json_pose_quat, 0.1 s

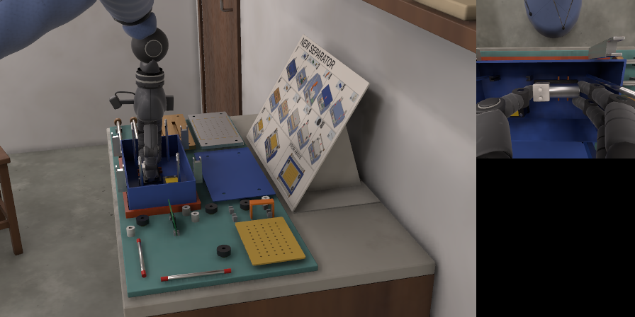R 609 61 53, -7 -2 -100, 3 100 -3, 71, tips 0 -48 177, 15 48 178, -15 44 178. Base. Camera 580 -1284 650, 15 90 -41, 98 -18 -2
{"arm": {"position": [0.609, 0.061, 0.053], "rotation": [0.036, -0.015, -0.999, 0.012], "gripper": 0.071, "thumb": [0.000, -0.048, 0.177], "index": [0.015, 0.048, 0.178], "middle": [-0.015, 0.044, 0.178]}, "base": [0.000, 0.000, 0.000]}

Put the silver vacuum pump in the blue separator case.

{"arm": {"position": [0.608, 0.061, 0.052], "rotation": [0.043, -0.015, -0.999, 0.011], "gripper": 0.056, "thumb": [0.000, -0.033, 0.175], "index": [0.015, 0.033, 0.176], "middle": [-0.015, 0.036, 0.177]}}
